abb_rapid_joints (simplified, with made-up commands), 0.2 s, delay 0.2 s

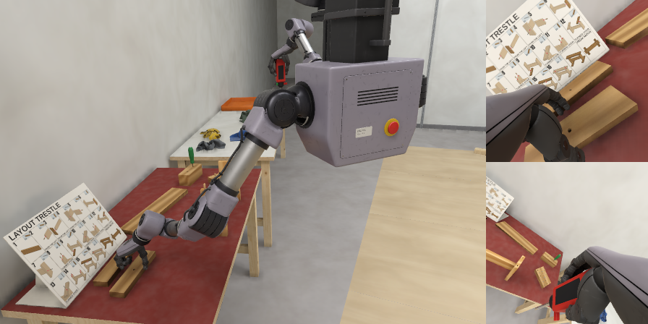R joints 86 -9 52 18 -100 -32, 718 -116 633, 14 -5 -99, 68 73 6, 32, tips -6 20 121, 22 63 123, 5 71 125, -14 78 121, -32 65 110. L joints -8 38 67 5 -42 66, 357 662 36, 0 1 -100, -52 -85 0, 71, tips 15 -4 125, 25 -91 126, 5 -90 125, -11 -40 66, -27 -38 59. Torso joints 577. Base. Camera -775 603 801, 89 -30 -34, -34 -94 -6
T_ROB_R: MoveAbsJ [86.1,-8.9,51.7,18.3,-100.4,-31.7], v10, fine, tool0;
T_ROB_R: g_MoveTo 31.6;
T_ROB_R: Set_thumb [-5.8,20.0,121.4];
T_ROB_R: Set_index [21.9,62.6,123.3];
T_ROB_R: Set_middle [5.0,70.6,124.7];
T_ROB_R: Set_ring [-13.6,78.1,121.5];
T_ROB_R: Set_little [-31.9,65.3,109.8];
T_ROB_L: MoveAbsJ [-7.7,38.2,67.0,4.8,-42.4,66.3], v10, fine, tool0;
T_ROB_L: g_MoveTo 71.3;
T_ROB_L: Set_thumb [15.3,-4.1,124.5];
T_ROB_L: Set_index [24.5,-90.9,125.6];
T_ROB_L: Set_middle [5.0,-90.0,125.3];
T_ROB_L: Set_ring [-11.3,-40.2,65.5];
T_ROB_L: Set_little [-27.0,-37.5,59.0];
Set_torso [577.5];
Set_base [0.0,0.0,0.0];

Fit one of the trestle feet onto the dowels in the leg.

T_ROB_R: MoveAbsJ [86.3,-8.9,51.6,18.3,-100.3,-31.7], v10, fine, tool0;
T_ROB_R: g_MoveTo 16.7;
T_ROB_R: Set_thumb [11.9,66.3,105.2];
T_ROB_R: Set_index [19.9,40.1,112.6];
T_ROB_R: Set_middle [5.0,53.7,118.6];
T_ROB_R: Set_ring [-10.6,70.0,120.5];
T_ROB_R: Set_little [-29.9,65.4,109.8];
T_ROB_L: MoveAbsJ [-5.4,36.1,62.1,2.6,-39.3,65.7], v100, fine, tool0;
T_ROB_L: g_MoveTo 69.6;
T_ROB_L: Set_thumb [14.8,-3.6,124.5];
T_ROB_L: Set_index [24.4,-89.0,125.6];
T_ROB_L: Set_middle [5.0,-89.2,125.9];
T_ROB_L: Set_ring [-11.5,-40.4,65.4];
T_ROB_L: Set_little [-27.1,-37.5,59.1];
